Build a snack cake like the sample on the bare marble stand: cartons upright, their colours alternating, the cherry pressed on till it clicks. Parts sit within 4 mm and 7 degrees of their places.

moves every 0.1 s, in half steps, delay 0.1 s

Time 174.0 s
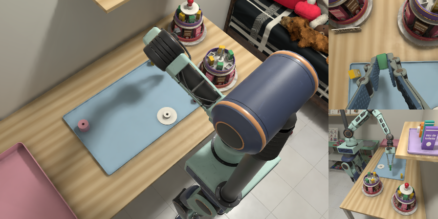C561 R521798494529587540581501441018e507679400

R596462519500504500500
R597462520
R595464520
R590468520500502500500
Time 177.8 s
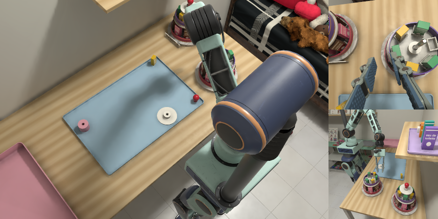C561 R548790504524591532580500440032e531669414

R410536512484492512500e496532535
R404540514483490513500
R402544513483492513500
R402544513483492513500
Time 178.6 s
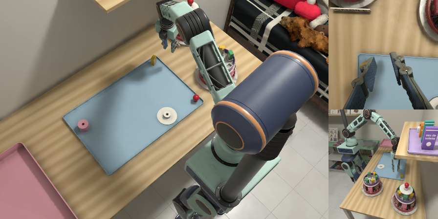C561 R506807510506599509587499451032e526693432

R422548510487494511500
R441548510491496508500
R464544507494496506500
R485536503
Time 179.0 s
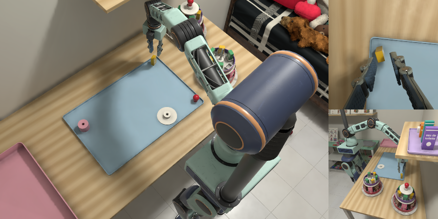C561 R492818511500600500589500454032e524709439

R495520501
hold
R500500500
hold
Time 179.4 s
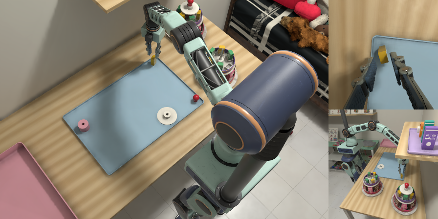C561 R492820512500600500589501455032e523711439

R500500500
R500510500500502500500
R500520500
R500532500500502500500
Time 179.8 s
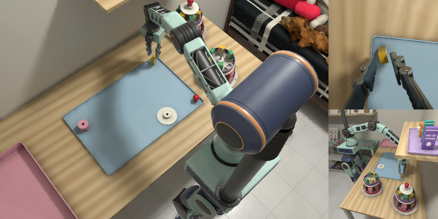C561 R492822511500600500589501454032e523712439

R500536500
R500530500
R500518500
hold
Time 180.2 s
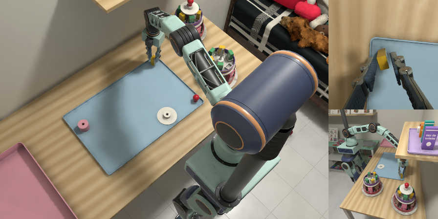C561 R492828512499600501588501453032e523716440

R500502500
hold
R500500500500500500485
hold
hold
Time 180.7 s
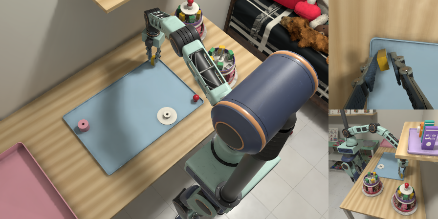C561 R492829512499600501588501453028e523716440

hold
hold
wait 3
R502482497
R508462491
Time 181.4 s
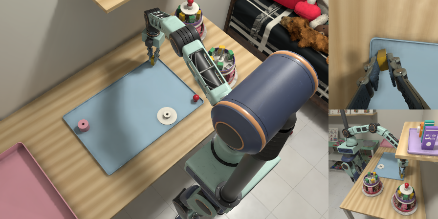C561 R492828511499600501588501453018e523715440

R521448475500502500500
R538446459498504499500
R553446445498504499500
R563450439500504500500
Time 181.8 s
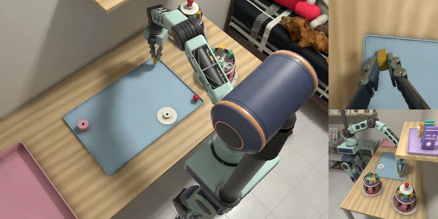C561 R498817505499600501588501452018e526697435

R573448438500504500500
R576448440498506499500
R580448447
R584448452497504498500
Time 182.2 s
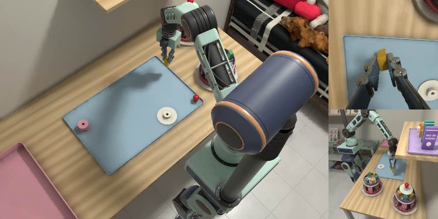C561 R513806491499600501586501449018e534677425

R586450460498506499500
R589450466498506499500
R592448473498504499500
R593448480498504499500
